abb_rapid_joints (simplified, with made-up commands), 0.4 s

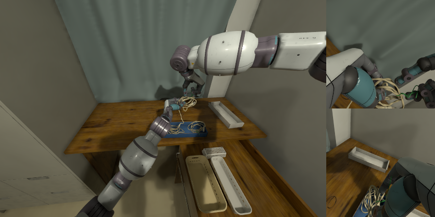R joints 128 32 -109 96 -102 100 -34, 775 -167 430, 21 11 -97, 13 -99 -8, 19, tips 22 30 153, 23 86 155, 9 55 92. L joints 42 10 -34 110 -7 -40 115, 766 -123 374, 49 -87 -5, -87 -49 0, 0, tips 23 -51 151, 29 -69 153, 6 -70 153. Torso joints 521. Base. Head 0 36. Camera 173 0 751, 81 0 -58, 0 -100 0
T_ROB_R: MoveAbsJ [127.9,32.1,-109.4,95.8,-101.6,100.1,-34.0], v10, fine, tool0;
T_ROB_R: g_MoveTo 19.4;
T_ROB_R: Set_thumb [21.8,30.3,153.2];
T_ROB_R: Set_index [22.5,85.5,155.1];
T_ROB_R: Set_middle [8.7,54.6,92.5];
T_ROB_L: MoveAbsJ [41.5,9.7,-34.4,109.6,-6.8,-39.7,114.8], v10, fine, tool0;
T_ROB_L: g_MoveTo 0.0;
T_ROB_L: Set_thumb [22.6,-50.7,150.6];
T_ROB_L: Set_index [29.4,-69.3,152.9];
T_ROB_L: Set_middle [6.0,-69.8,152.7];
Set_torso [520.6];
Set_base [0.0,0.0,0.0];
Set_head [0.1,35.6];

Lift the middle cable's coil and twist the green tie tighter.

T_ROB_R: MoveAbsJ [128.2,32.1,-109.2,95.7,-101.4,100.4,-34.2], v10, fine, tool0;
T_ROB_R: g_MoveTo 19.9;
T_ROB_R: Set_thumb [21.4,29.6,153.9];
T_ROB_R: Set_index [22.4,86.0,155.0];
T_ROB_R: Set_middle [8.6,54.5,92.6];
T_ROB_L: g_MoveTo 0.1;
T_ROB_L: Set_thumb [24.6,-71.4,141.8];
T_ROB_L: Set_index [29.1,-54.7,146.9];
T_ROB_L: Set_middle [6.4,-64.2,149.9];
Set_base [0.0,0.1,0.0];
